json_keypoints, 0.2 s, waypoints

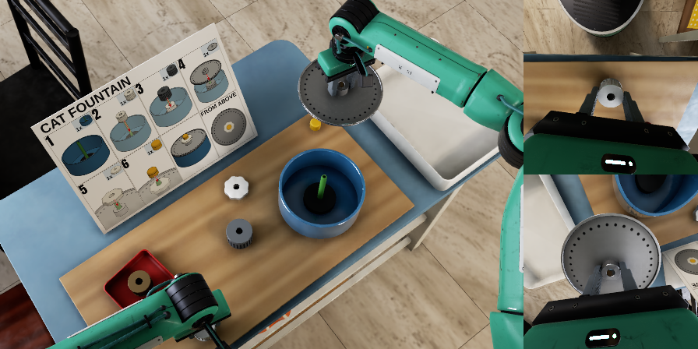R 740 -334 969, -1 0 -100, 1 100 0, 33. L 430 139 850, -1 0 -100, 0 100 0, 45. Base. Camera 167 135 2045, 39 -19 -90, -44 -90 0
{"right": {"points": [740.6, -333.3, 1089.4, 739.7, -360.2, 969.4, 740.0, -306.9, 969.3]}, "left": {"points": [431.5, 138.8, 970.2, 430.4, 171.8, 850.3, 430.4, 106.4, 850.1]}, "base": [0.0, 0.0, 0.000]}

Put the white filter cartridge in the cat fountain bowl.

{"right": {"points": [740.6, -333.8, 1089.7, 739.7, -344.5, 969.8, 739.8, -323.1, 969.7]}, "left": {"points": [447.2, 101.0, 987.7, 446.2, 128.9, 867.8, 446.2, 73.5, 867.7]}, "base": [0.2, 0.1, 0.000]}
